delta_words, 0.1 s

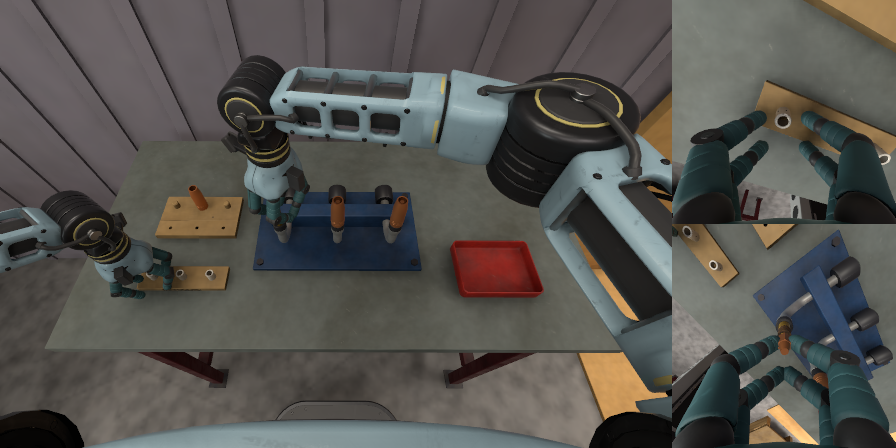R -91 449 321, 0 100 0, 55 0 83, 5, tips 18 -10 130, 19 11 130, -19 5 128, -19 -5 128. L -368 603 256, 0 100 0, 92 0 38, 34, tips 19 25 131, 19 -25 131, -19 -25 131, -19 25 131. Base. Head 0 57. Camera 633, 0 84 55, 100 0 0

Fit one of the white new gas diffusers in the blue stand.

R right 4 away 13 ccw 39 close 5t500524486i500464476m500473481r500527481 L right 0 close 1t500500500i500500500m500500500r500500500 B500500500
